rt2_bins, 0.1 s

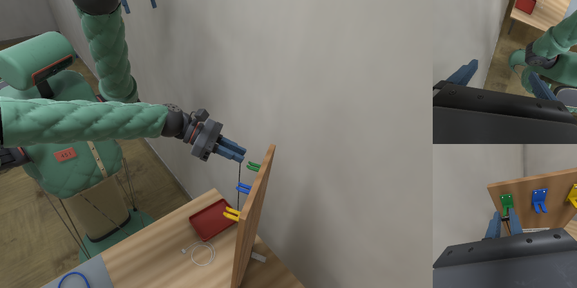R 715 288 528, 80 49 -34, 53 -85 0, 18. L -13 453 722, 32 0 -95, 0 -100 0, 110. Camera 1026 -85 1001, -55 50 -67, 67 74 1

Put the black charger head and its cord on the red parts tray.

0 118 125 128 128 128 136 223 128 128 128 128 128 128 0
